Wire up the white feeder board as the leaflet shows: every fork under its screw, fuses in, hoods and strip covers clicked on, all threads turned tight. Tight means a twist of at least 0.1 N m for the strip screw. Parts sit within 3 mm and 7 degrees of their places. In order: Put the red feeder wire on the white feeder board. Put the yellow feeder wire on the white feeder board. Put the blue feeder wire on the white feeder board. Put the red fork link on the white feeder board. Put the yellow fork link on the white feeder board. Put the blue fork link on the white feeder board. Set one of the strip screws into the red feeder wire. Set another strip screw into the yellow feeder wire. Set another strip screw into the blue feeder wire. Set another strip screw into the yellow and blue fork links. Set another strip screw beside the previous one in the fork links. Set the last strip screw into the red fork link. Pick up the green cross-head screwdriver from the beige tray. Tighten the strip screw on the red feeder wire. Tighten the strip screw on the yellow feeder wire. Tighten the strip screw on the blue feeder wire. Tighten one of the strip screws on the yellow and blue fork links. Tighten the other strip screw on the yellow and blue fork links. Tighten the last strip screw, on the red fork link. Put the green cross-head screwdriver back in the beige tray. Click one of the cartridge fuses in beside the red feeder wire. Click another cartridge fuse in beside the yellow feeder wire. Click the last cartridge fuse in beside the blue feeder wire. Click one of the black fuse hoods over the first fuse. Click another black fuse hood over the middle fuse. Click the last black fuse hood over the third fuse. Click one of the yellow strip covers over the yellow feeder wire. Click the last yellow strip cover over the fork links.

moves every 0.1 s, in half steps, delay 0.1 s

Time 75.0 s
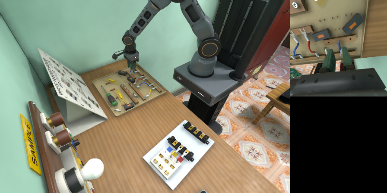C546 R482656465501600499444501583022e540544456

R497500500
hold
R498502499
R498516499
R498530499
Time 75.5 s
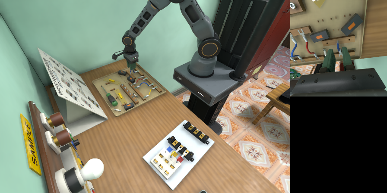C546 R481657465501600499444501583022e539545456

R498536499
R500532500
R500518500
R500506500
hold
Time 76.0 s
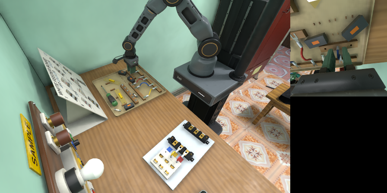C546 R481664465501600499444501583022e534549457

R501500498502502501494
R500500500
R500500500500500500500
hold
hold
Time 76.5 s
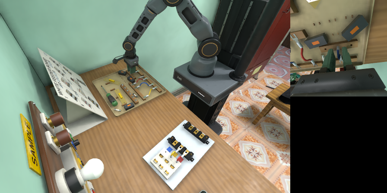C546 R481664465500600500444500583017e535549457

R500500500500500500495
hold
R500500500500500500497
hold
R500500500500500500497
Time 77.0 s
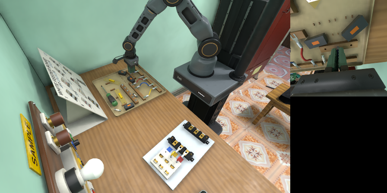C546 R481664465500600500444500583005e534549457

hold
hold
R500498500500500500504
hold
hold
hold
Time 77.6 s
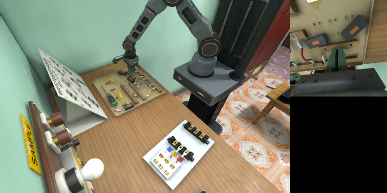C546 R481664465500600500444500583005e535549457

hold
hold
hold
R500476500
R501452498
R504440491
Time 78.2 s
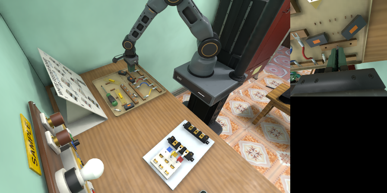C546 R481661465500600500444500583005e536548457

R508444476
R514450448
R524458423500498500500
R530468407
R532476401498496499500
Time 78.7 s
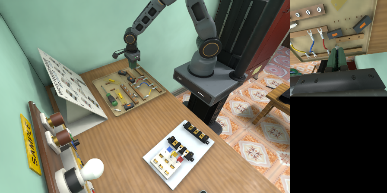C546 R485647452500600500444500583005e546540451

R532480399498496499500
R532484399498496499500
R533488397
R533490397498496499500
R533492397
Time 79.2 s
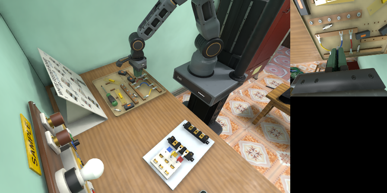C546 R494643426500600500441500581005e554535441

R533494397498496499500
R531496396
R531496396498496499500
R531498396
R533500397498496499500
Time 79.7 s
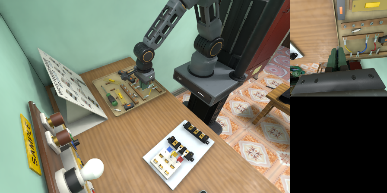C546 R503641399501600500438500579005e558535432

R531502396
R531502396498496499500
R533504394
R533504394499496502500
R533506394499496502500
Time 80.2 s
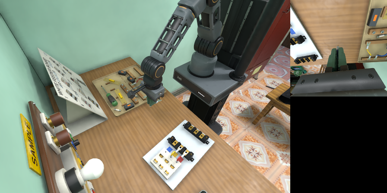C546 R512642372501600500436501577005e558538421

R531508396498496499500
R530510397
R530512397498498499500
R533514397500496500500
R532516401500496500500
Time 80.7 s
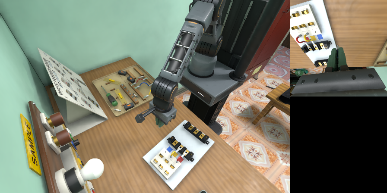C546 R521644345502600500434501575005e559546406

R526520417
R520524435
R511534463
R505540484
R501528496
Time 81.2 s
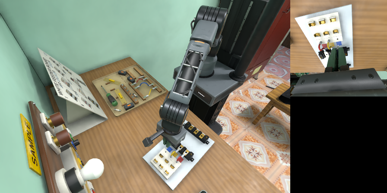C546 R527651328501600500433501574005e559557394

hold
hold
R499500502
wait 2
R500510500
R500520500
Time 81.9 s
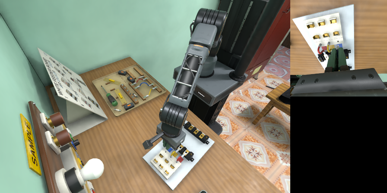C546 R527653328501600500433501574005e559559393

R498526499
R498526499
R500524500497500500500
R500522500
R499512502
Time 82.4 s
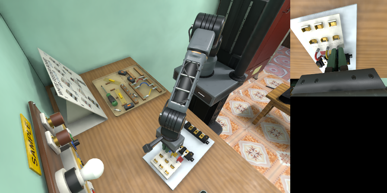C546 R527660328501600499433502574005e557561391

hold
R500500500
hold
R500500500500500500511
hold
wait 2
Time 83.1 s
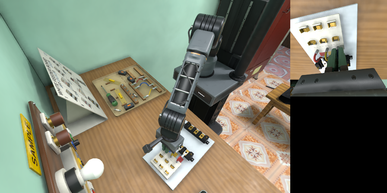C546 R527661328501600499433502574008e557562390

hold
hold
R499478502500500500506
R498456506
R493454525
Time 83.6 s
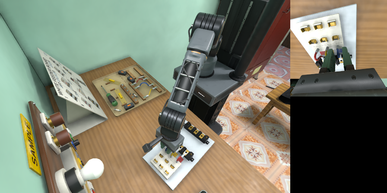C546 R527658328501600499433502574022e557561391

R488468549
R480478575
R476482595501502498500
R474486603503504500500
R473490602502504501500
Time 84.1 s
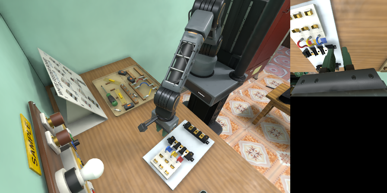C546 R522650345502600499434502575022e558550401

R473492605502504501500
R473494605500506500500
R473496605
R471498604502504501500
R471498604503504500500
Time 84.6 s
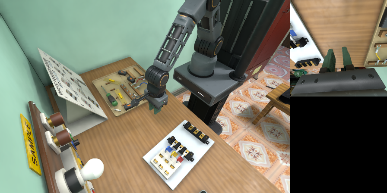C546 R514649373501600499436502577022e557541416

R473500605503504500500
R473502605502504501500
R471502604502504501500
R471504604502504501500
R471506604502506501500
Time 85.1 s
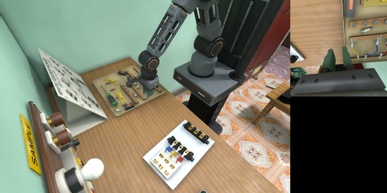C546 R507649400501600499439501580022e556537429

R472508607
R472510607500504500500
R471514604502504501500
R473516602502504501500
R473522598503504500500
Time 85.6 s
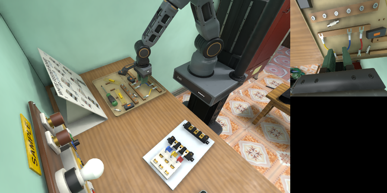C546 R499652428500600499443501582022e553536440

R474528591
R480532563
R489532534
R495522514
hold
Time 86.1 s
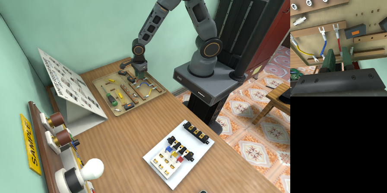C546 R495659444501600500444501583022e545540447

hold
hold
R500514500
R500526500
R500532500
R500530500
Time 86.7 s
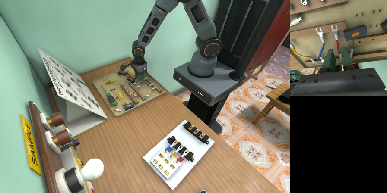C546 R495662445500600500444500583022e542542447

R500518500
R500506500
hold
R500500500500502500494
hold
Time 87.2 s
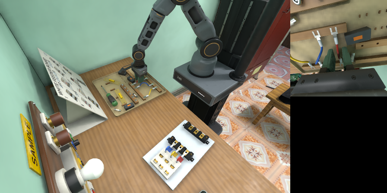C546 R495666445500600500444500583022e539544447

hold
hold
R500500500500500500494
hold
R500500500500500500497
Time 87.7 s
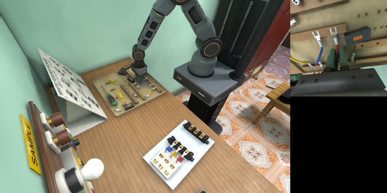C546 R495666445500600500445500583010e539544447

hold
R500500500500500500497
hold
hold
R500500500500500500504
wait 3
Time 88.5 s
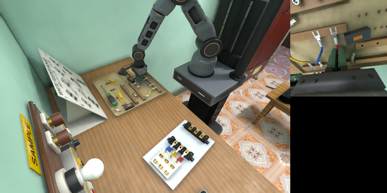C546 R495666445500600500445500583004e539544447

hold
hold
hold
R500476500
R501452498
R506440492
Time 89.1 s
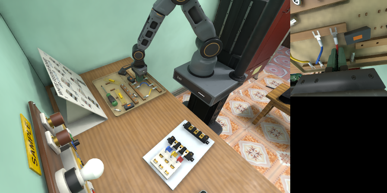C546 R495665445500600500445500583005e540543447

R511444478
R525452454500498500500
R539462429
R548470414500496500500
R550478408498496499500
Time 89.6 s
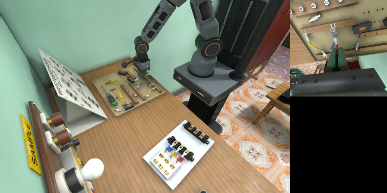C546 R500651435500600500444499583005e553535443

R554484406498496499500
R555488404498496499500
R554490403498496499500
R553492404498496499500
R553494404498494499500
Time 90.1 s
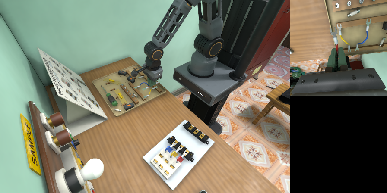C546 R514646411500600501441499581005e564532436

R554496403
R554498403498496499500
R553500404498496499500
R552502402498496499500
R552504402498496499500
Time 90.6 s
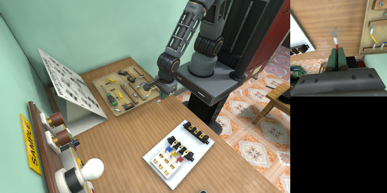C546 R528645386500600501438500578005e568533428

R554504403498494499500
R555506401
R555508401498496499500
R554510403498496499500
R554512403498496499500
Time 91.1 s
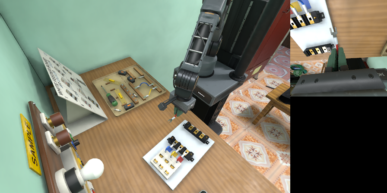C546 R543646361500600500435500576005e570537415

R553516404500496500500
R547520412
R539522429498498499500
R525530454
R511538478
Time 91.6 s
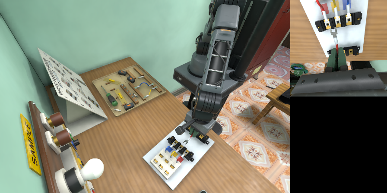C546 R556650338500600501433500574005e573546400

R502528494
hold
hold
R498512499
R498526499
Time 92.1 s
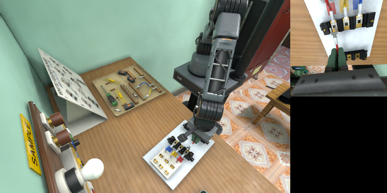C546 R558656335501600500433500574005e573549397

R498532499
R500528500
R500518500
hold
hold
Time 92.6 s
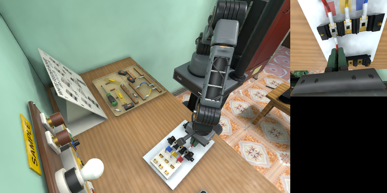C546 R557662335501600500433500574005e572552393

hold
R500500500500500500511
hold
hold
hold
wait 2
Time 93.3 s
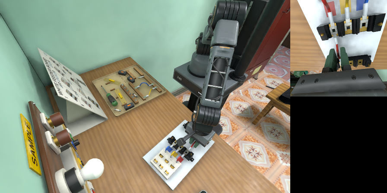C546 R557662335501600500433500574016e572552393

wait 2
R499478502500500500506
R496458509
R484452531500498500500
R473462552500494500500
R460470573500490500500
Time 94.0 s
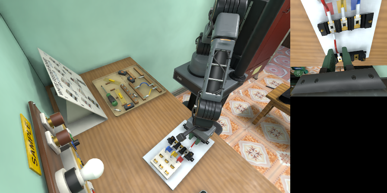C546 R556655338501600500432501573022e572548398

R455476586502484501500
R451482594502482501500
R450486595500482500500
R449490594500482500500
R449492594502482501500
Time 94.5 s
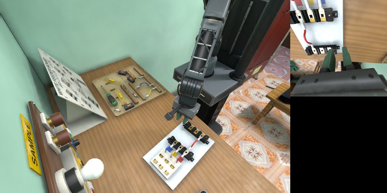C546 R544649360501600499423501564022e570538413

R450496595502482501500
R450500595502480501500
R450504595502480501500
R447506596500482500500
R447508596500482500500
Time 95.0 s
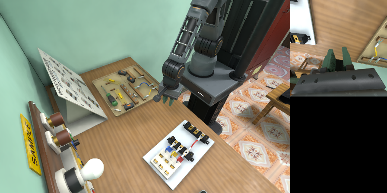C546 R530649385500600500413500549022e567534426

R449510594502482501500
R449516594502482501500
R450522592502482501500
R452530589502484501500
R458536581503486500500
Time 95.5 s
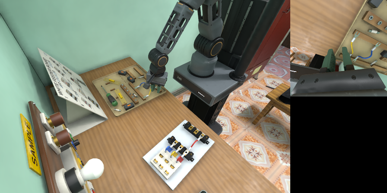C546 R517652409500600499406501535022e561534434

R469540557
R481540531
R490526513
hold
R500500500
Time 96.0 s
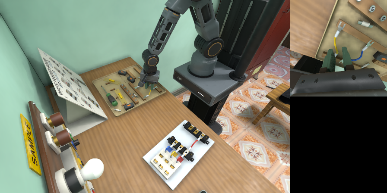C546 R510661422501600500404501529022e550538436

hold
R501502498
R505510494500500503500
R510522487
R507530488
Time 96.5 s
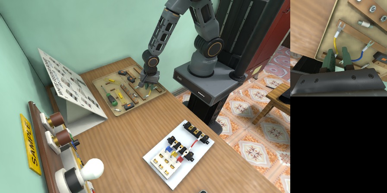C546 R510662421500600500404500529022e550538435

R502530497
R500520500
hold
hold
R500500500500498500494
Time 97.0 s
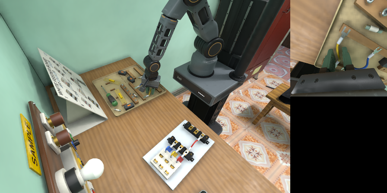C546 R511668420499600500404499529022e546541433

hold
R500500500500500500500
hold
R500500500500500500494
hold
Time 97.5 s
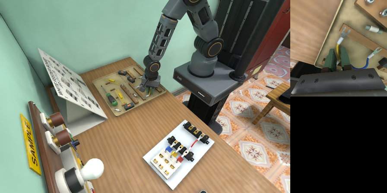C546 R511668420499600500404499529012e546541433

R500500500500500500497
hold
R500500500500500500497
hold
hold
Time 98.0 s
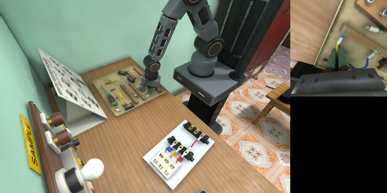C546 R511668420499600500404499528005e546541433

R500500500500500500504
hold
hold
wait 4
R500476500
R500452500
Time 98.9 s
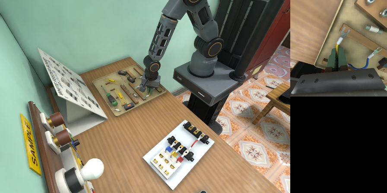C546 R511668420499600500404499528005e546541433

R505440494
R509442482
R521448456
R534456433500498500500
R541466416500494500500
